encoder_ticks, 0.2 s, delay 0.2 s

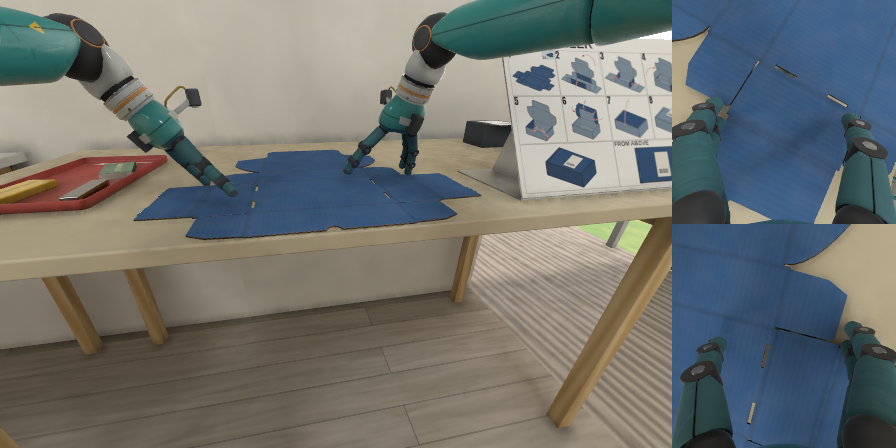R joints 93 46 -63 49 84 -63 96, 743 -220 827, 36 20 -91, 29 -95 -9, 126, tips 0 -75 146, 12 74 147, -12 74 147. L joints 85 36 -39 49 -94 73 -134, 694 99 828, 16 -55 -82, -91 -41 10, 126, tips 0 75 146, 12 -74 147, -12 -76 146. Torso joints 414. Base. Head -11 26. Camera 191 -18 974, 88 -17 -44, -19 -98 0
3110,2571,1333,2611,3000,1337,3143,126,0,-75,146,12,74,147,-12,74,147,3019,2458,1600,2609,982,2876,523,126,0,75,146,12,-74,147,-12,-76,146,414,0,0,2048,1923,2344

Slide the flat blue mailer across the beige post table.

3053,2672,1330,2901,2938,1340,3346,126,0,-75,146,12,74,147,-12,72,148,2894,2582,1620,2881,996,2876,641,126,0,75,145,12,-74,147,-12,-74,146,414,0,0,2048,1923,2344
